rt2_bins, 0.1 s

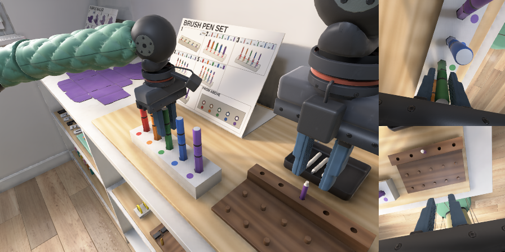R 532 -82 212, 0 0 -100, -18 -98 0, 24. L 594 250 115, 0 0 -100, -100 7 0, 26. Camera 277 -103 435, 62 55 -56, 63 -78 -6

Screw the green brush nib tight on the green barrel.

0 128 128 128 128 128 128 198 128 128 127 128 128 170 195
